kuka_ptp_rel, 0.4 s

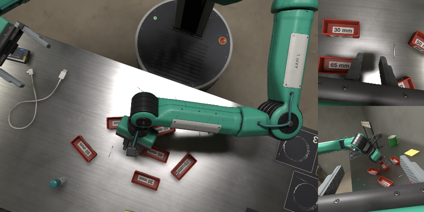R joints 25 44 9 107 -59 77 -35, 542 -309 286, 25 97 -7, 95 -26 -16, 110. L joints 74 17 -77 96 -135 88 68, 660 -14 80, 52 -5 -85, -10 -99 -1, 32. Torso joints 599. Camera 640 61 968, -15 -5 -99, -34 94 1

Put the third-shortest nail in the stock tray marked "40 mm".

R: PTP_REL {A1 0.09, A2 -0.01, A3 -0.13, A4 0.14, A5 -0.11, A6 -0.11, A7 0.13}
L: PTP_REL {A1 0.35, A2 -9.28, A3 -1.26, A4 -7.50, A5 -2.95, A6 2.81, A7 6.15}
